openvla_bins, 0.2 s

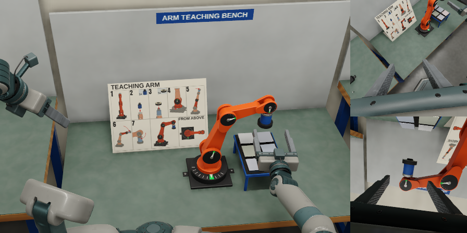R 343 62 1671, 0 -63 77, -100 -1 -1, 103. L -331 2 1257, 27 35 90, 86 33 -39, 76. Base. Camera 2114, 1 -77 -64

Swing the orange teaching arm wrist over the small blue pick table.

done
